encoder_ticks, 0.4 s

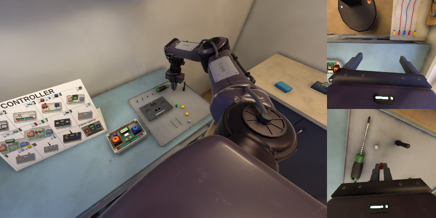R joints 87 54 -119 42 -67 21 -22, 514 -576 53, 0 0 -100, -97 -26 0, 11. L joints 149 68 -139 136 -81 18 137, 338 278 232, 0 0 -100, 24 97 0, 110. Torso joints 768. Base. Head -46 52. Camera 108 -55 652, 43 -45 -79, -72 -70 0
3042,2662,700,2526,1285,2287,1794,11,3744,2818,464,3600,1125,2258,3608,110,768,0,0,2048,1527,2635

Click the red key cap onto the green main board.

3175,2746,676,2793,1245,2197,1835,0,3747,2817,466,3600,1123,2262,3608,110,766,0,0,2048,1527,2635
